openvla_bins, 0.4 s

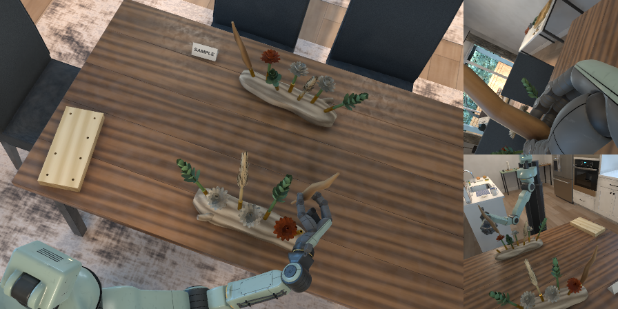R 240 133 1569, -29 -88 37, 90 -12 43, 24, tips 20 32 148, 31 75 150, 9 76 149, -14 52 67. Camera 1746, 9 -46 -89

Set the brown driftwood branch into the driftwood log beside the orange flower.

177 187 169 129 115 142 22 128 128 128 128 128 128 128 128 128 128 128 128
